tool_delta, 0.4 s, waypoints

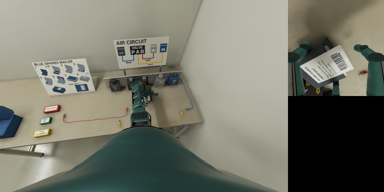R 11 812 482, 0 100 0, -79 0 -61, 129, tips 0 -79 152, 55 32 154, -66 38 152. Base. Camera 1672, 0 85 53, 100 0 0

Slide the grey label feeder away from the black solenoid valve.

R519512499500500500475t500515503i491495500m519488502 B500500500
